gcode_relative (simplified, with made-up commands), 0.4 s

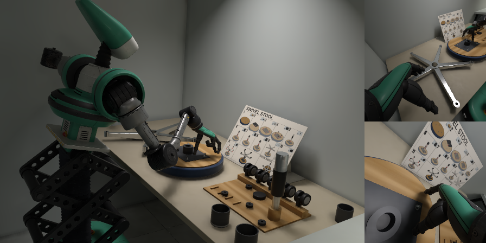R 573 -122 91, -3 -12 -99, 97 -23 -1, 96, tips 15 -12 123, 23 101 126, 6 106 125, -10 40 66, -22 39 59. L 371 524 229, -15 -46 -88, -96 29 0, 96, tips 15 12 123, 21 -106 124, 4 -106 125, -12 -107 122, -28 -104 102. Base. Camera -478 -1505 761, 52 80 -29, 84 -53 5

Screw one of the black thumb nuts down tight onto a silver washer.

T1 G91 G1 X-8.8 Y-50.7 Z5.7 A0.4 B-0.3 C-1.4 S71.7
T1 M100 (thumb) 0.3 18.9 1.8
T1 M100 (index) -0.5 -13.6 1.1
T1 M100 (middle) -0.1 -14.6 0.0
